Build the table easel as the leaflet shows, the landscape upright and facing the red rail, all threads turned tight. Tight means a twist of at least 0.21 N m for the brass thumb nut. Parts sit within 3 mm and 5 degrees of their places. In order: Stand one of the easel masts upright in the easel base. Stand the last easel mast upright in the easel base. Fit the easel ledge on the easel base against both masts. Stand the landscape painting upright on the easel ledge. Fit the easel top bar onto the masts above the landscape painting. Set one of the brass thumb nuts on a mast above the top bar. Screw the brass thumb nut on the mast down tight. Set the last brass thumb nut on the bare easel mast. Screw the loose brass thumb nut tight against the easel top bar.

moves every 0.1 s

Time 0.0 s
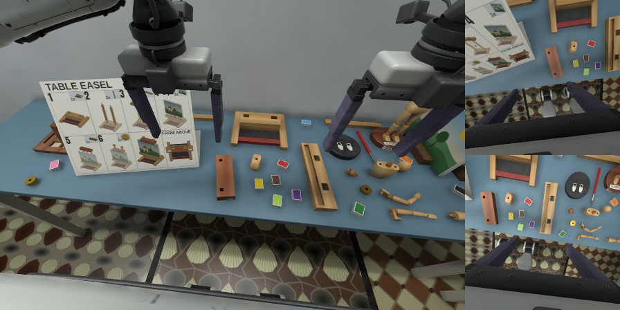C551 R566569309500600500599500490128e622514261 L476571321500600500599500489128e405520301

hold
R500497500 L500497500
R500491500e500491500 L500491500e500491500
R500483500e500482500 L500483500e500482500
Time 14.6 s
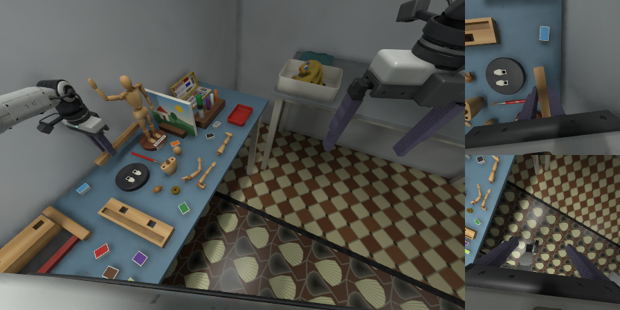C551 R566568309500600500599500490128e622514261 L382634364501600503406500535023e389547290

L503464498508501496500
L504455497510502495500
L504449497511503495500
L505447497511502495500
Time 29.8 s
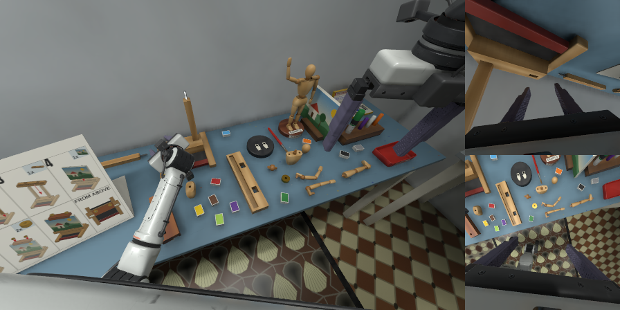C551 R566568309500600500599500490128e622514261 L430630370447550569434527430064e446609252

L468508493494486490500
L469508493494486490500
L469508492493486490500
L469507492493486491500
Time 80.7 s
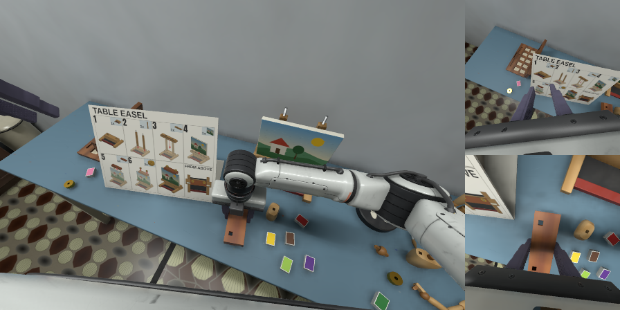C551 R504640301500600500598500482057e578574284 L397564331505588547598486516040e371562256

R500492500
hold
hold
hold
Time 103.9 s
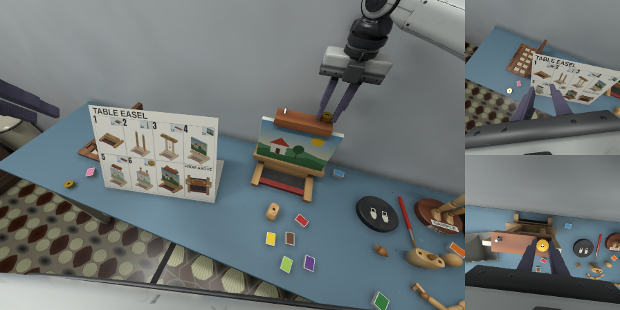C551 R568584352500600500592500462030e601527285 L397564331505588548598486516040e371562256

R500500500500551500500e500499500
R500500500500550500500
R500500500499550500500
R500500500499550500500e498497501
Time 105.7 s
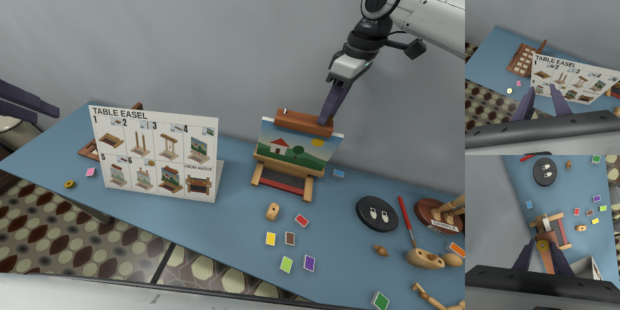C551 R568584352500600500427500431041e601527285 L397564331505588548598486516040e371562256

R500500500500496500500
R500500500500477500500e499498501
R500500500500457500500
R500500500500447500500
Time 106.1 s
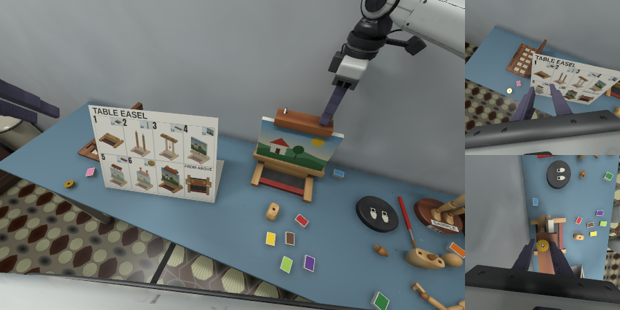C551 R568584353500600500455500411041e601526285 L397564331505588548598486516040e371562256

R500500499500445500500e500499500
R500500500500446500500
R500499500500446500500
R500500500500445500500
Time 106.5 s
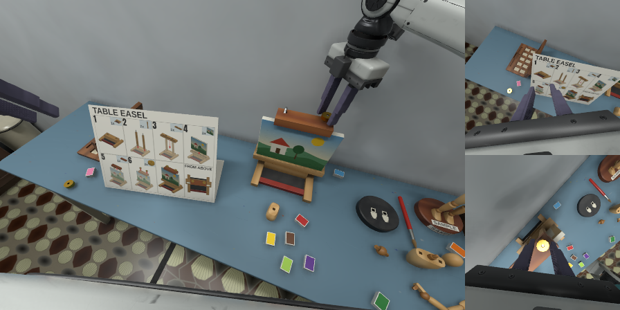C551 R568584352500600500536500407041e601526285 L397563331505588548598486516040e370561256

R500500500500445500500e500499500
R500500500500446500500
R500500500500446500500
R500501500500446500500
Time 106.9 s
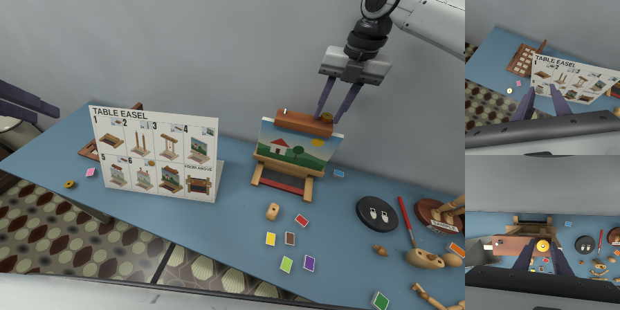C551 R568584352500600500593500464041e601527285 L397564331505588548598486516040e371562256

R500500500500445500500e499498501
R500500500500445500500
R500499500500446500500
R500500500500446500500
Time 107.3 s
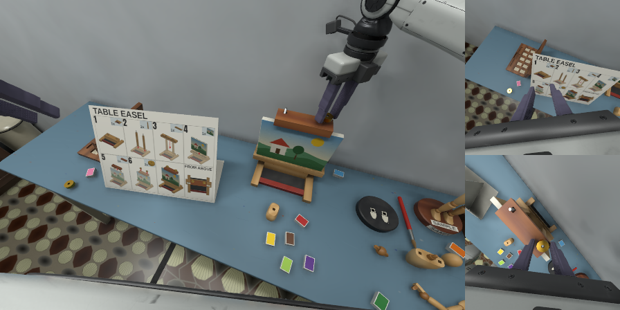C551 R568584352500600500589500546041e600527285 L397564331505588548598486516040e371562256

R500500500500446500500e501499498
R500500500500445500500
R500499500500445500500
R500500500500446500500
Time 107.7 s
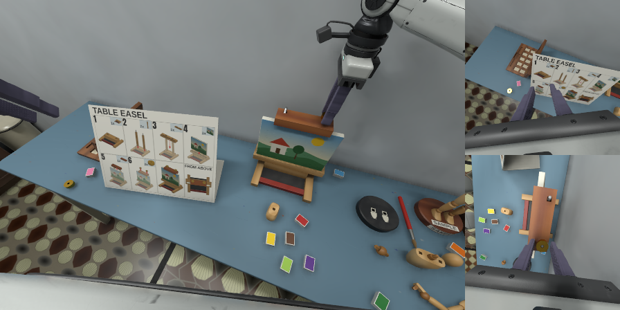C551 R568584352500600500525500597041e600527285 L397563331505588548598486516040e370561256

R500500500501450500500e502499499
R500500500501469500500
R501500500500489500500
hold
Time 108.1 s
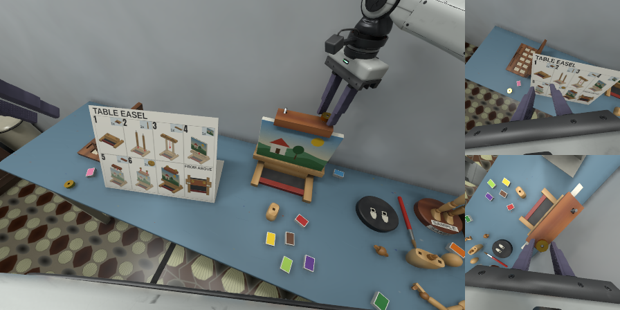C551 R568584352500600500477500597041e601527285 L397564331505588548598486516040e371562256

R500500500500500500460
hold
hold
hold
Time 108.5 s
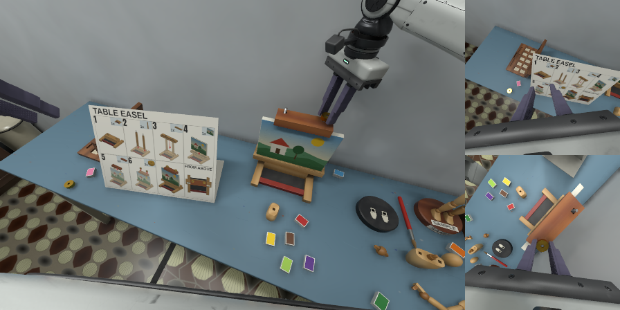C551 R568584352500600500477500597030e601527285 L397564331505588548598486516040e371562256

hold
hold
R500500500500504500500
R500500500500521500500
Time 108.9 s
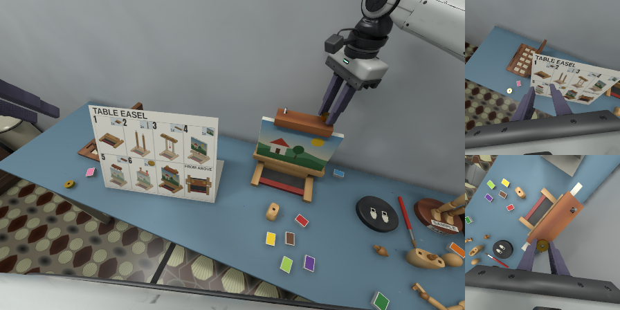C551 R568584352500600500484500599030e601528285 L397564331505588548598486516040e371562256

R500500500500540500500
R500500500500548500500e499497501
R500500500500549500500
R500500500500550500500
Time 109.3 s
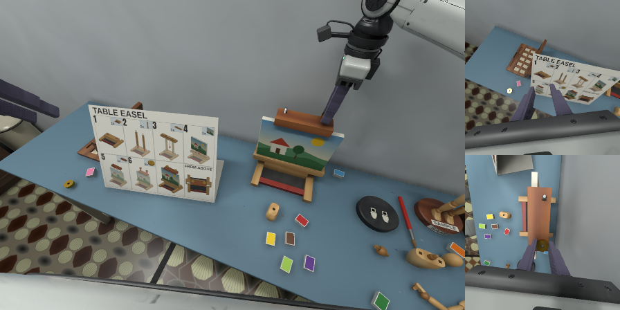C551 R568584352500600500545500589030e601527285 L397564331505588548598486516040e371562256

R500500500500550500500
R500500500500549500500e500498500
R500500500500549500500
R500500500500550500500
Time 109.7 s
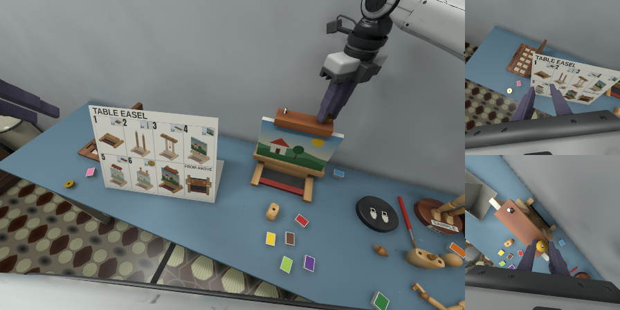C551 R568584352500600500597500525030e601527285 L397564331505588548598486516040e371562256

R500500500500550500500
R500500500500550500500e499496501
R500500500500549500500
R500500500500549500500
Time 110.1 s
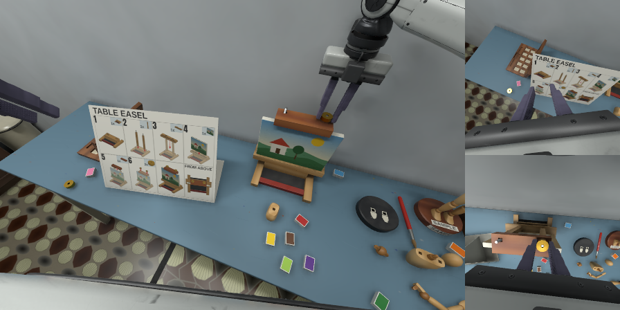C551 R568584352500600500587500451030e601526285 L397564331505588548598486516040e371562256

R500500500500550500500
R500500500500550500500
R500500500500549500500e500499500
R500500500500549500500
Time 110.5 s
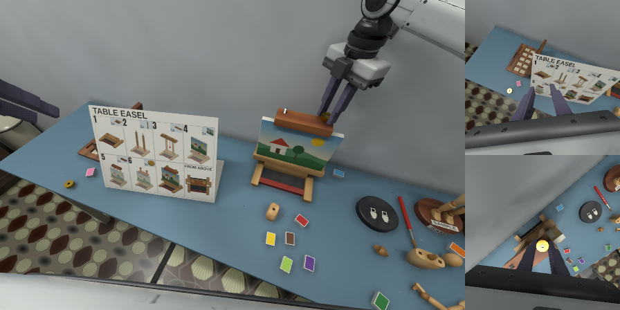C551 R568584352500600500529500404030e601527285 L397564331505588548598486516040e371562256

R500500500500550500500
R500500500500550500500e499496501
R500500500500550500500
R500500500500549500500
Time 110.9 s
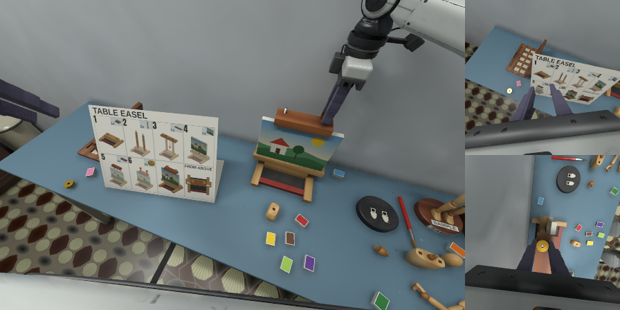C551 R568584352500600500455500411030e601526285 L397564331505588548598486516040e371562256

R500500500500546500500
R500500500500529500500
hold
hold
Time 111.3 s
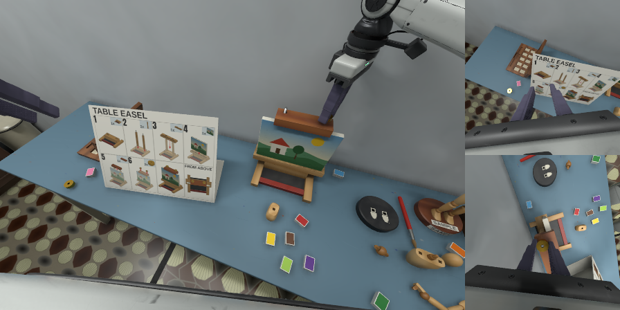C551 R568584352500600500427500431030e601526285 L397564331505588548598486516040e371562256

hold
R500500500500500500511
hold
hold
hold
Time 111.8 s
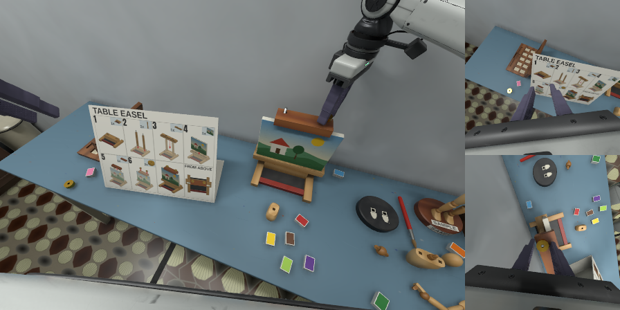C551 R568584352500600500427500432041e601526285 L397564331505588548598486516040e371562256

R500500500500488500500
R500500500500465500500e499497501
R500500500500450500500
R500500500500446500500
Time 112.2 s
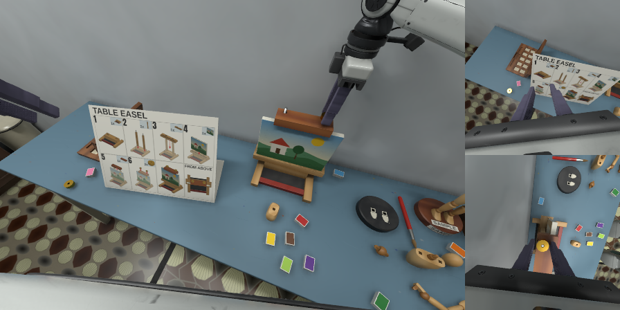C551 R568584353500600500474500403041e601526285 L397564331505588547598486516040e371562256

R500501499499446500500
R500500500500446500500e500499500
R500499501500445500500
R500499500500445500500
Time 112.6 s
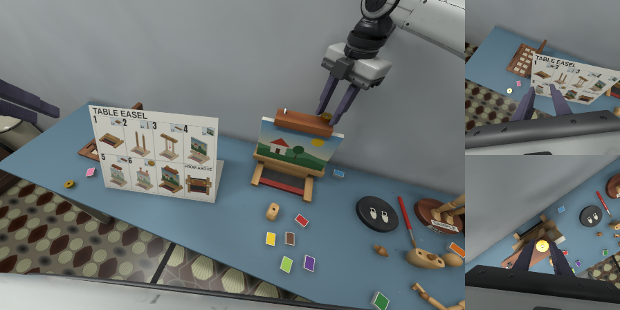C551 R568584352500600500555500416041e601526285 L397564331505588548598486516040e371562256

R500501500500446500500
R500500500500446500500e499499501
R500500499500445500500
R500500500500445500500
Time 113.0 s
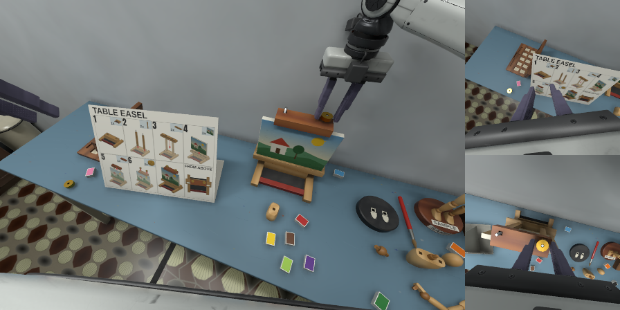C551 R568584352500600500599500485041e601527285 L397564331505588548598486516040e371561256

R500500500500446500500
R500500500500446500500e500498500
R500500500500446500500
R500500500500445500500
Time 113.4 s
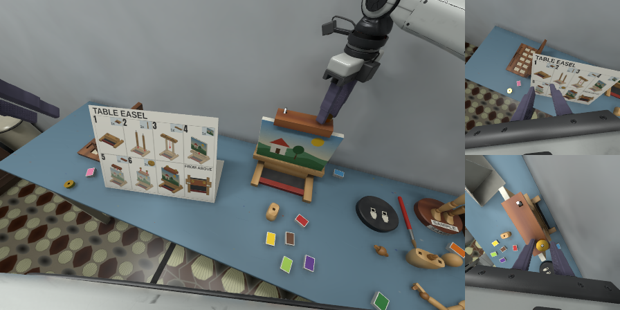C551 R568584352500600500578500563041e601527285 L397564331505588548598486516040e371562256

R500500500500445500500
R500500500500446500500e499498501
R500500500500446500500
R500499500501445500500
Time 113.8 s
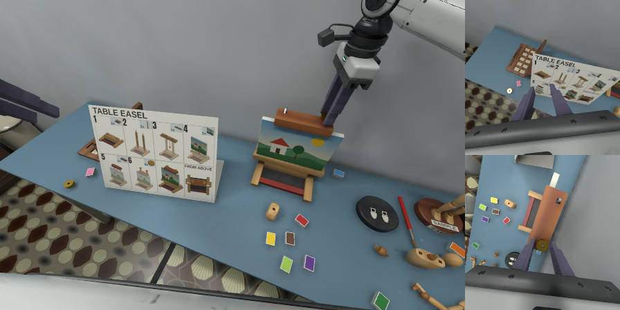C551 R568584352500600500505500600041e600527285 L397564331505588548598486516040e371562256

R500500500500458500500
R500500500500481500500
hold
hold
R500500500500500500460
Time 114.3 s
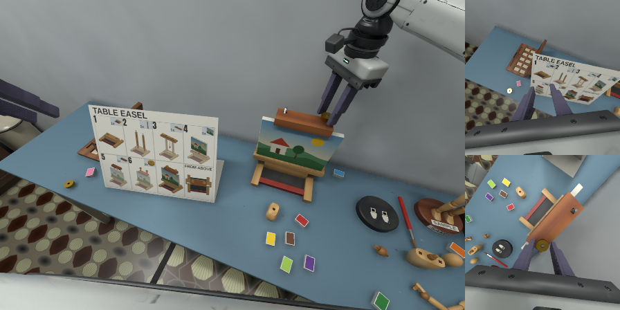C551 R568584352500600500477500597041e601528285 L397564331505588548598486516040e370562256

hold
hold
hold
hold
hold
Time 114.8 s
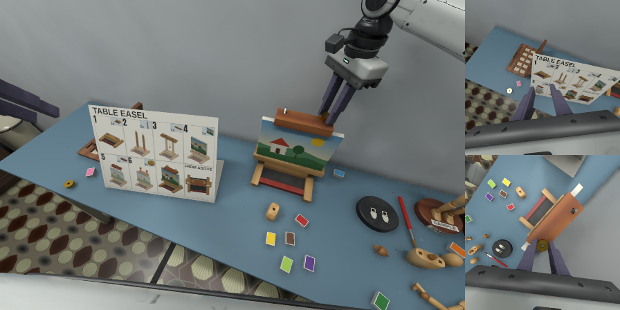C551 R568584352500600500477500597030e601528285 L397564331505588548598486516040e371562256

R500500500500512500500
R500500500500535500500e500497500
R500500500500550500500
R500500500500554500500
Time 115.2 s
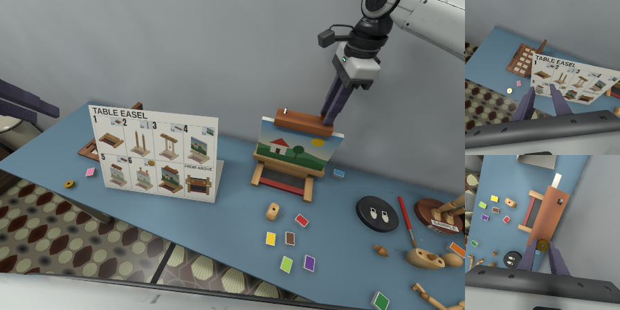C551 R568584352500600500522500597030e601527285 L397564331505588547598486516040e371562256

R500500500500554500500e500499500
R500500500500554500500
R500500500500555500500
R500500500500555500500e499498501
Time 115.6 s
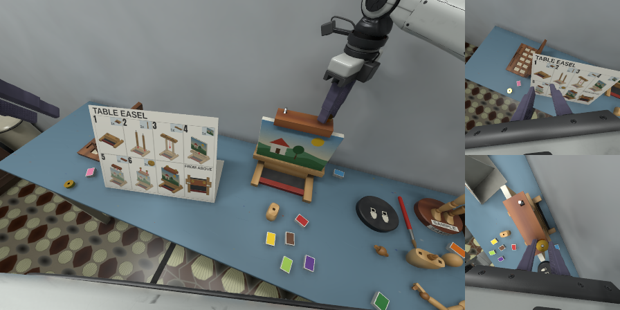C551 R568584352500600500582500558030e601527285 L397564331505588548598486516040e371562256

R500500500499554500500
R500500500499554500500
R500500499500555500500e501498499
R500500499500555500500
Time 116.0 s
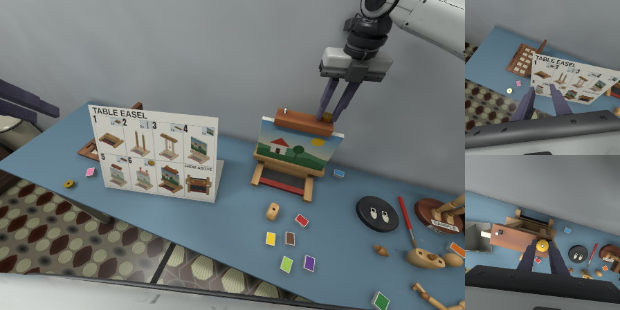C551 R568584352500600500595500468030e601527285 L397564331505588548598486516040e371562256

R500500500500555500500
R500500500499555500500
R500500500500554500500e499498501
R500500499500554500500
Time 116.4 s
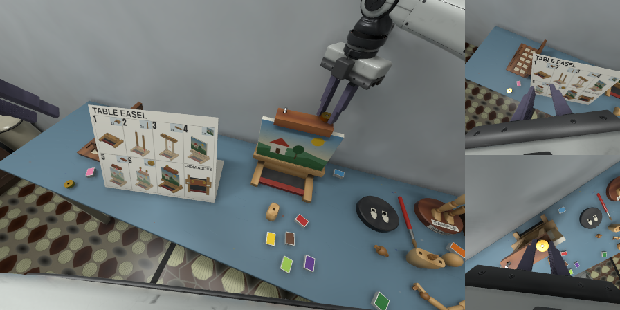C551 R568584352500600500540500408030e600526285 L397564331505588547598486516040e370561256

R500500500500555500500
R500500500500555500500e499498501
R500500500500554500500
R500500500500554500500
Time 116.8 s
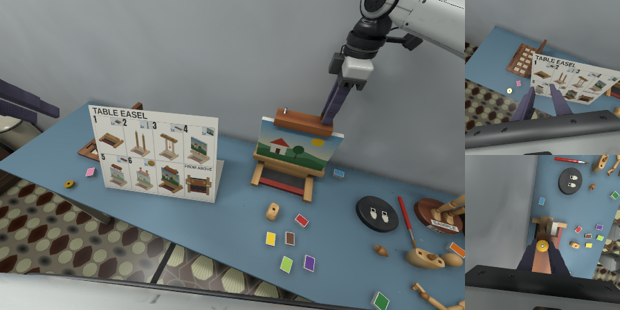C551 R568584352500600500458500409030e600526285 L397564331505588548598486516040e371562256

R500500500500542500500
R500500500500520500500e501496498
hold
hold
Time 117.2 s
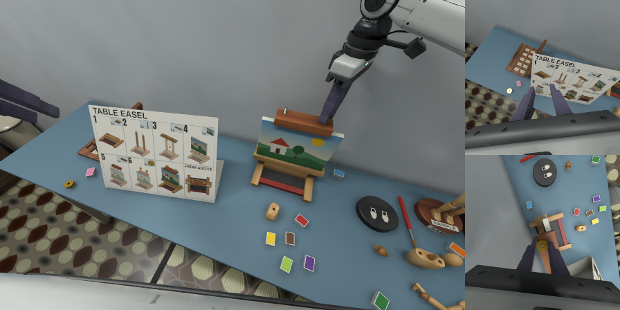C551 R568584352500600500427500432030e600525285 L397564331505588548598486516040e371562256

hold
R500500500500500500511
hold
hold
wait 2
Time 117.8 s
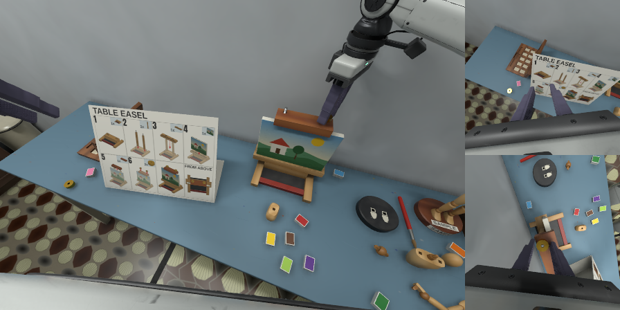C551 R568584352500600500427500432041e600525285 L397564331505588548598486516040e371562256

hold
R500500500500488500500
R500500500500465500500
R500500500500450500500
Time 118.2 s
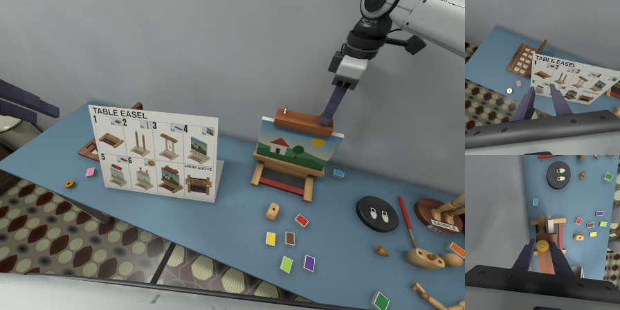C551 R568584352500600500446500416041e600526285 L397564331505588548598486516040e371562256

R500500500500446500500
R500500500500446500500e500499500
R500500500500446500500
R500500500500445500500
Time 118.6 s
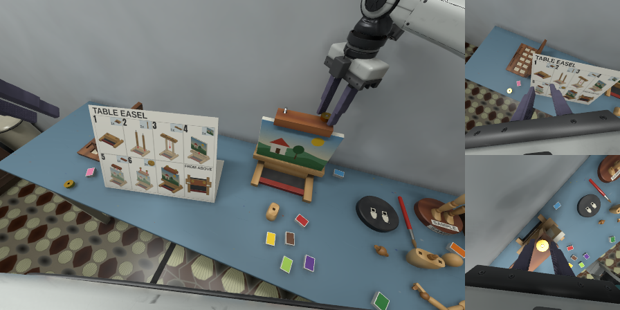C551 R568584352500600500536500407041e601526285 L397564331505588548598486516040e371562256

R500500500499445500500
R500500500499446500500e499499500
R500500500500446500500
R500500500500446500500
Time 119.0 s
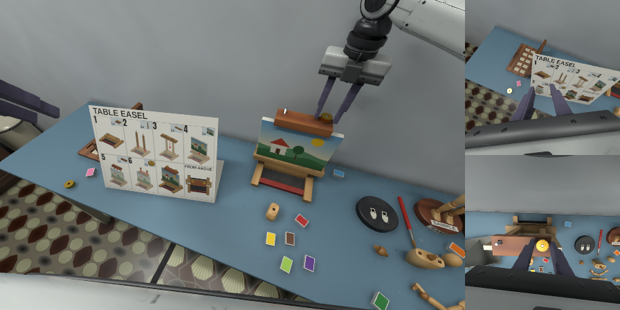C551 R568584352500600500593500464041e601527285 L397564331505588548598486516040e371562256

R500500500500445500500
R500500500500445500500e500498500
R500500500500446500500
R500499500500446500500
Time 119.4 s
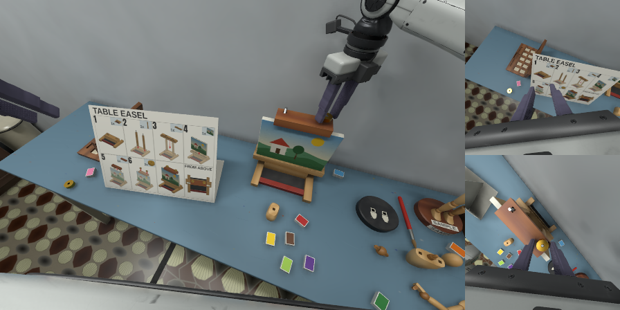C551 R568584352500600500589500546041e601527285 L397564331505588548598486516040e371562256

R500500500500445500500
R500501500500445500500e500499500
R500500500500446500500
R500499500500446500500
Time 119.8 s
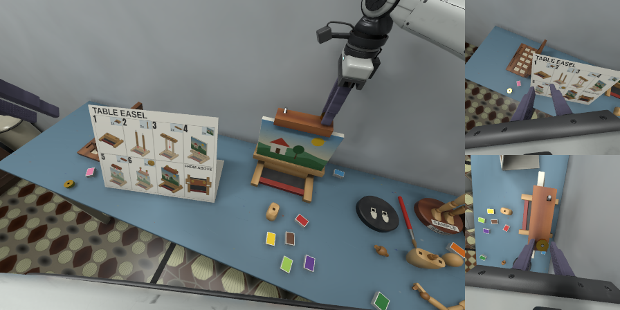C551 R568584352500600500526500597041e601527285 L397564331505588548598486516040e371561256

R500500500500446500500
R500500500500458500500e500498500
R500500500500480500500
hold
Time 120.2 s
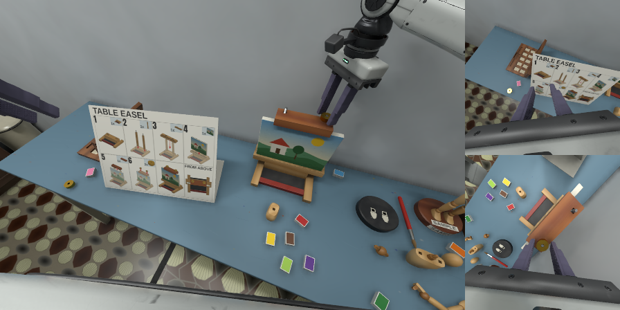C551 R568584352500600500477500597041e600527285 L397564331505588548598486516040e371562256

hold
R500500500500500500460
hold
R500500500
hold
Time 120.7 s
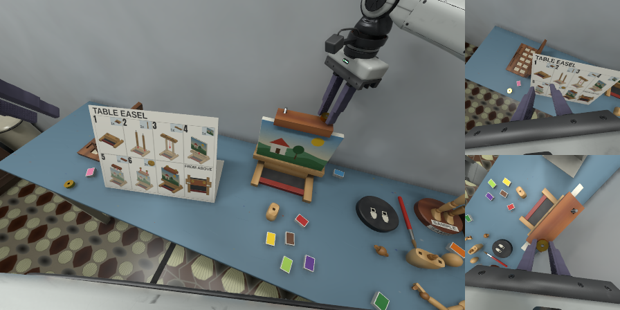C551 R568584352500600500477500597030e600527285 L397564331505588548598486516040e371562256

hold
hold
R500500500500512500500
R500500500500532500500
R500500500500545500500
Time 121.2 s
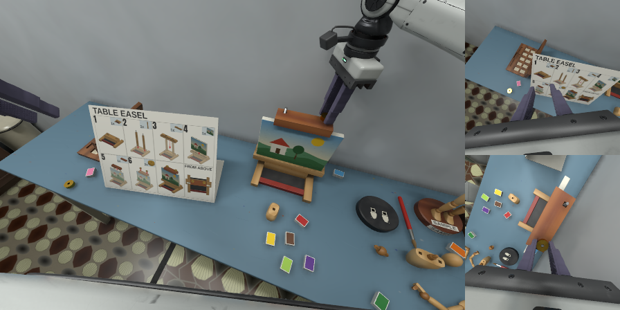C551 R568584352500600500509500600030e600527285 L397564331505588548598486516040e371562256

R500500500500549500500
R500500500500549500500e500497500
R500500500500549500500
R500500500500550500500
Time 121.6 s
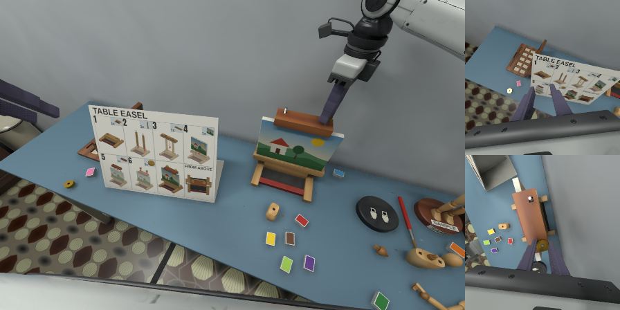C551 R568584352500600500568500573030e601527285 L397564331505588548598486516040e371562256

R500500500500550500500
R500500500500550500500e500499500
R500500500500549500500
R500500500500549500500
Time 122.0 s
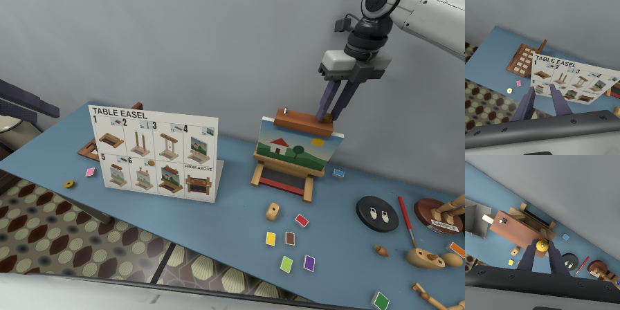C551 R568584352500600500600500496030e601527285 L397564331505588548598486516040e371562256

R500500500500550500500e499497501
R500500500499550500500
R500500500499549500500
R500500500500549500500
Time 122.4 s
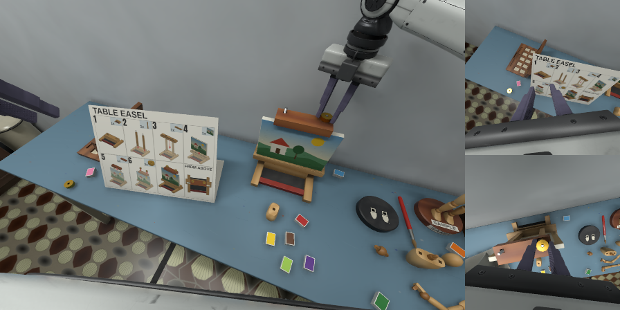C551 R568584353500600500570500429030e600527285 L397564331505588547598486516040e371562256

R500500499500550500500e501498499
R500500500500550500500
R500500500500550500500
R500500500500550500500
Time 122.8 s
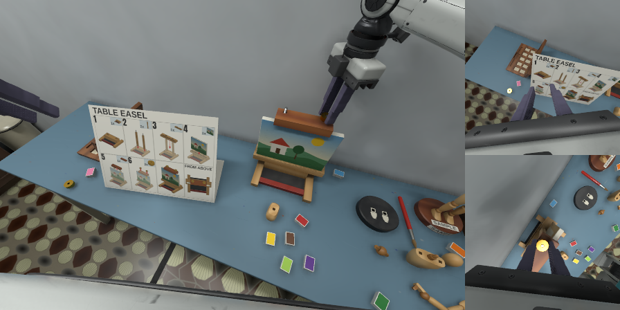C551 R568584352500600500501500400030e601527285 L397564331505588547598486516040e370561256

R500500500500549500500e499497501
R500500500500549500500
R500500500500550500500
R500500500500538500500
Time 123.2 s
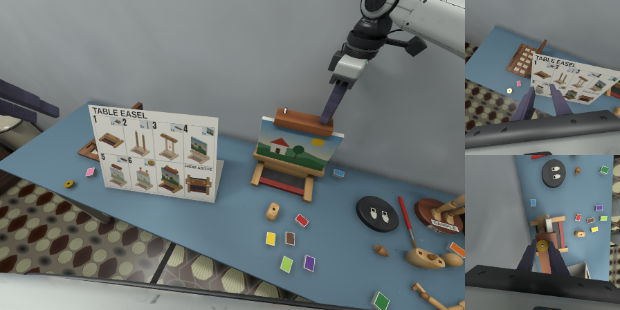C551 R568584352500600500433500426030e600526285 L397564331505588548598486516040e370562256

R500500500500518500500
hold
hold
R500500500500500500511
hold
